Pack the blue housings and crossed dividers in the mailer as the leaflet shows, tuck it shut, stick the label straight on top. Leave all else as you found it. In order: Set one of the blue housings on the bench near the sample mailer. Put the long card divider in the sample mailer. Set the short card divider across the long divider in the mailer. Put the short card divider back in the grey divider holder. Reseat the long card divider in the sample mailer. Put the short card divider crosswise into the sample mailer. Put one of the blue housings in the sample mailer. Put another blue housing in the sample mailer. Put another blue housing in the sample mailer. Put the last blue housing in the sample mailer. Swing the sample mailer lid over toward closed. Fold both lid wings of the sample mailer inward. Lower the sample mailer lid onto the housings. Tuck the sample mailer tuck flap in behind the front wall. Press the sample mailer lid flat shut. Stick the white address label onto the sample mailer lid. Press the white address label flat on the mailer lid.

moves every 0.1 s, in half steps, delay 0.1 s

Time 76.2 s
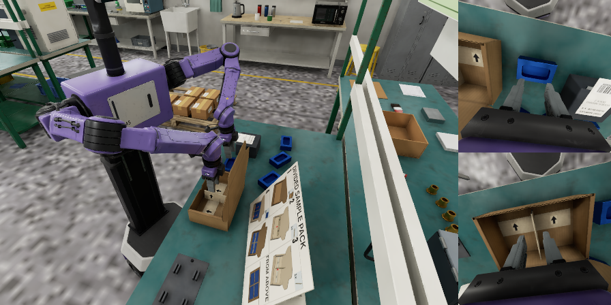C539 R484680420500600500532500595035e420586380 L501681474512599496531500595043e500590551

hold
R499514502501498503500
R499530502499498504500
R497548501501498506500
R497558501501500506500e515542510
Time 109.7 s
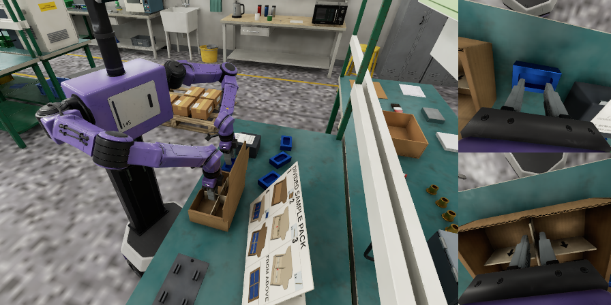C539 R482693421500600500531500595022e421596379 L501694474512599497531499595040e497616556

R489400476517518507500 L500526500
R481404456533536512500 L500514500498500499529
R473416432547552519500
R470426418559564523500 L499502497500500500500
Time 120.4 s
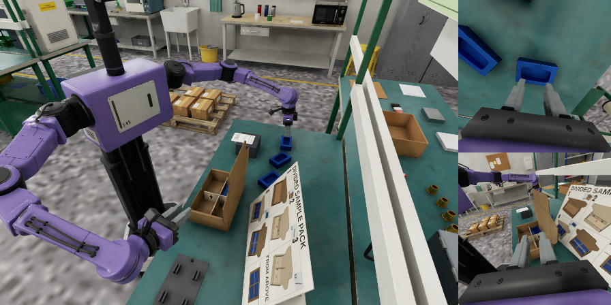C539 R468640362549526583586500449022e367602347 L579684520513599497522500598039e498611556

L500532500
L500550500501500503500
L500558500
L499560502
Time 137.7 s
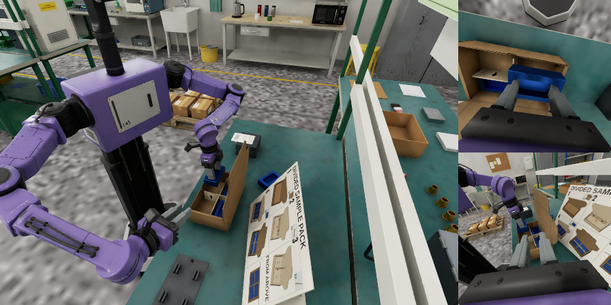C539 R468640362549526583586500449022e367602347 L484677435512599497531500595060e505625516

hold
hold
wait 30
L496512502
L496530502
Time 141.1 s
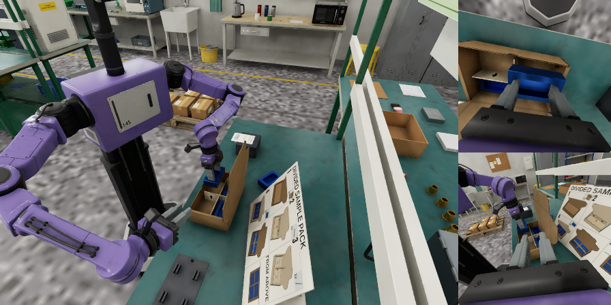C539 R468640362549526583586500449022e367602347 L485678434511599496531500595060e505626516

L495550504e489528505
L498562503e486534507
L499570502e484538506
L499572502e484536506
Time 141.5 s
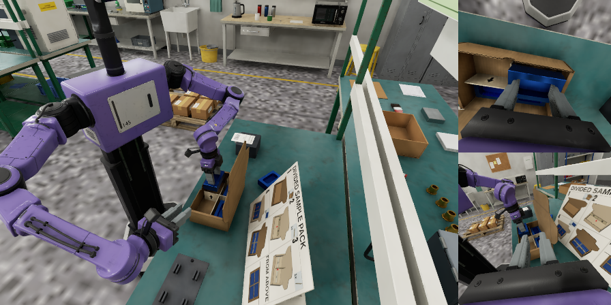C539 R468640362549526583586500449022e367602347 L484686435511599497531500595060e503630517

L499564502
L499552502
L500540500
L500528500
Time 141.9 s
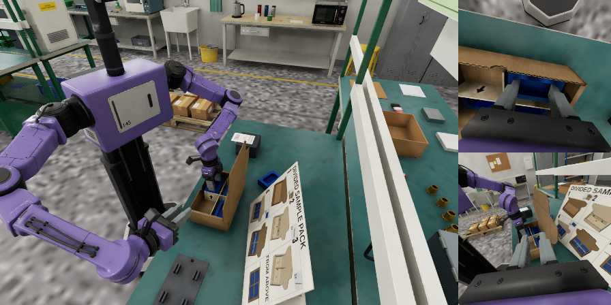C539 R468640362549526583586500449022e367602347 L484695435511599497531500595060e501634517

L500518500
L500508500498500499490
L499502502498500499490
L499500502500500500492
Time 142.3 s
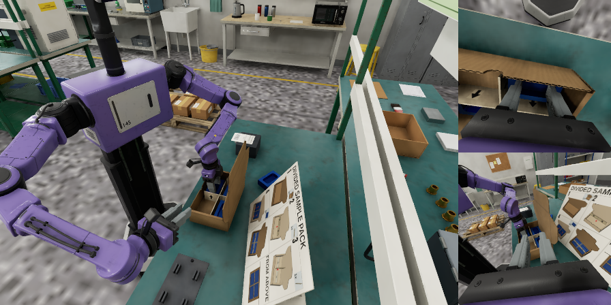C539 R468640362549526583586500449022e367602347 L484698435512599496531500595050e501635517

L499500502500500500493
L500496500
L500480500
L497456501e507486500
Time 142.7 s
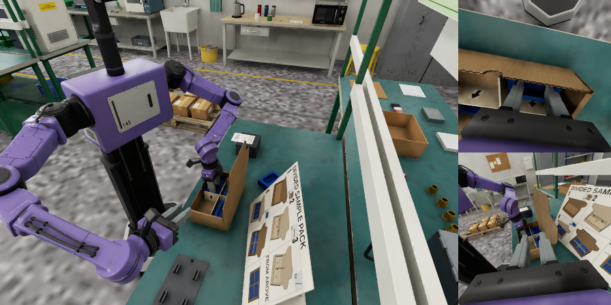C539 R468640362549526583586500449022e367602347 L484697435512599496531500595043e501634517

L496426502e513474499
L494402506e517462497
L498384511500504500500e522448503
L505374518500508500497e525436509
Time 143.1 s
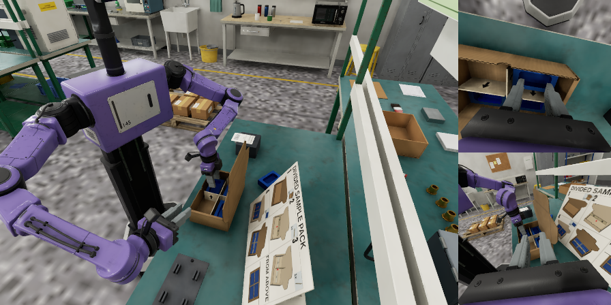C539 R468640362549526583586500449022e367602347 L483685435512599496531500595043e504630517

L516362530502514501500e525428524
L528356540502520501500e524422540
L546354550502526501500e518420555
L564360555502528501500e512424565
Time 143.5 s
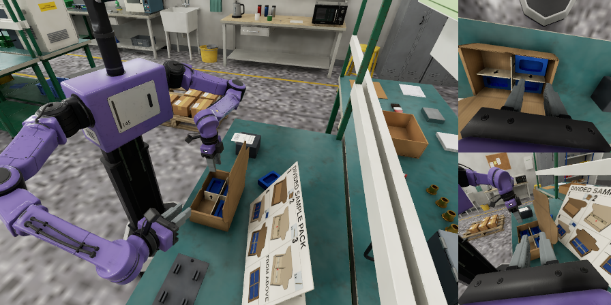C539 R468640362549526583586500450022e367602347 L487664440511599495539501592040e507619522

L589376557503528499500e504436570
L611392557503528499500e497450570
L629414555502526501500e492466567
L644432550500524500500e489480560
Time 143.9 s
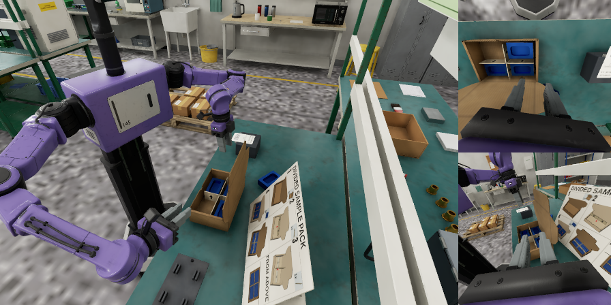C539 R468640362549526583586500449022e367602347 L501646448511599494552500585040e507610533

L653458544500524500500e490490544
L657486535500524500500e492504526
L651528521501524498500e495526504
L637568507501524498500e496544488
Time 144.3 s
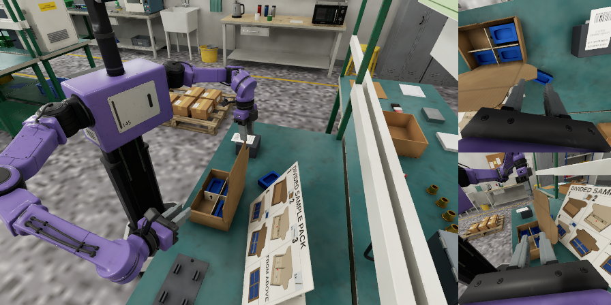C539 R468640362549526583586500449022e367602347 L524642454509599492562501578040e506610538

L610608489501524498500e496560473
L588634477501522498500e493566467
L565650467499520497500e492572458
L551654459499518497500e488572453
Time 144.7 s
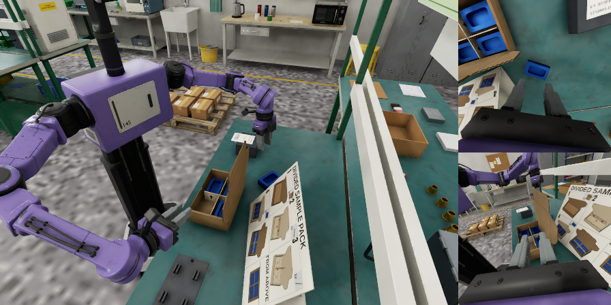C539 R468640362549526583586500449022e367602347 L539659452507599492571501570040e505619534

L540644462499516497500e488564453
L530626465499514497500e488554456
L522596474499512497500e489540466
L515566481
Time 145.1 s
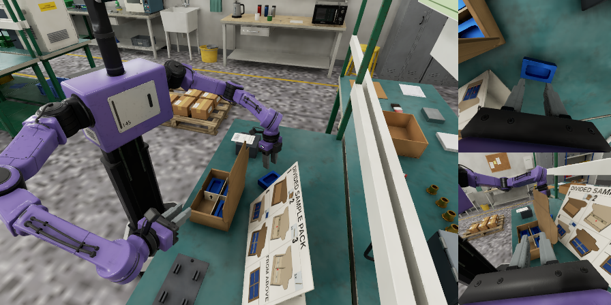C539 R468640362549526583586500449022e367602347 L545679447507599491576500565040e504627527

L508538488
hold
hold
hold
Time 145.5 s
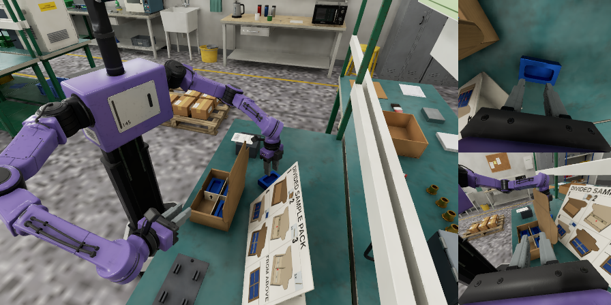C539 R468640362549526583586500449022e367602347 L546683445508599491578500563040e503629525

hold
hold
L502514508
L502528516
L503548517499502502500
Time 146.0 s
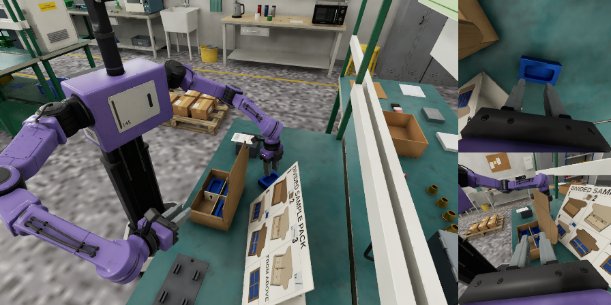C539 R468640362549526583586500449022e367602347 L546685446508599491578500563040e503630525

L502558511
L501562506e488524499
L499558502
L499548502
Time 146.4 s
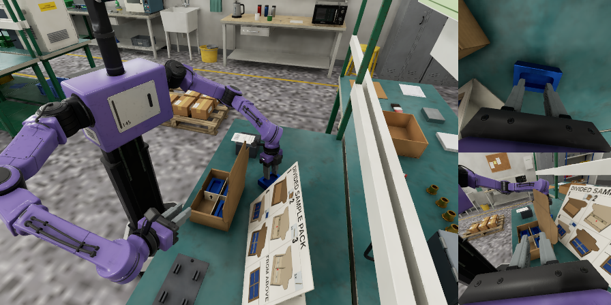C539 R468640362549526583586500449022e367602347 L547694447507599490578501562040e502632526

L500536500
hold
L500512500498500499529
hold
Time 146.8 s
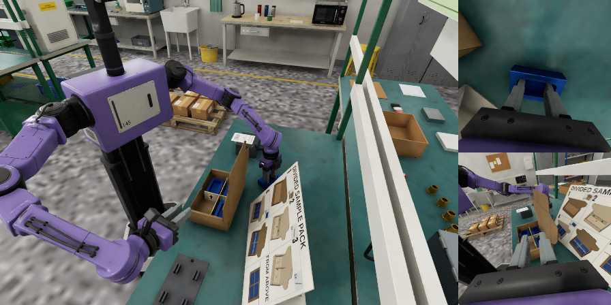C539 R468640362549526583586500449022e367602347 L547698447507599490578501562054e501634525

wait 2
L500498500
L500482500
L499460502
L499432504498498499500e509478516
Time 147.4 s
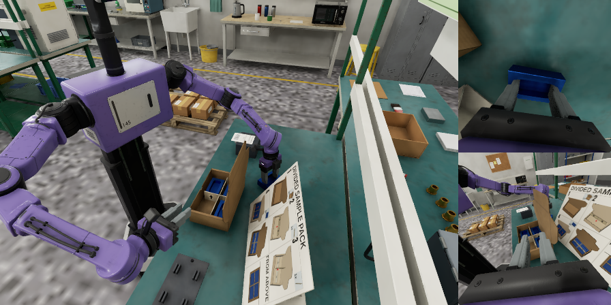C539 R468640362549526583586500449022e367602347 L547698447507599490578501562059e501633526

L497410515500496500500e511468527
L492396538500492500500e513450549
L484388564500488500500e511436574
L477380588500484500500e501426599
